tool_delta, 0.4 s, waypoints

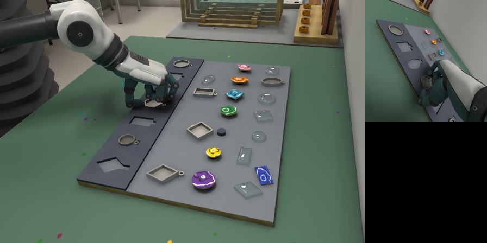R -93 368 576, 0 100 0, 98 0 21, 27, tips 17 18 107, 17 75 108, 6 44 64, -10 41 58, -22 41 52. Base. Camera 380, -5 59 81, 100 8 0

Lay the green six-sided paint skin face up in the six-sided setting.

R500501496501499500501t499500500i500502501m500500500r500501500l500500500 B500500500
